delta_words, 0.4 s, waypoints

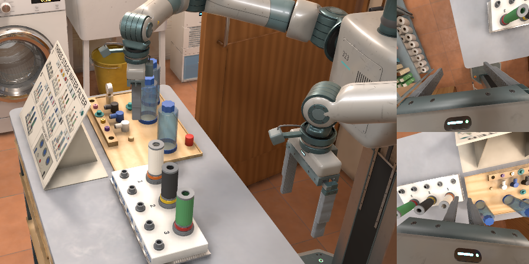R -122 885 1369, 0 100 -1, -6 1 100, 27. L 265 804 902, 0 100 0, -34 0 94, 128. Base. Camera 1110, 3 57 82, 100 -6 0

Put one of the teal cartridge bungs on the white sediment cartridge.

R left 72 down 50 away 133 tipaway 1 cw 5 L right 0 tipaway 0 B500500500
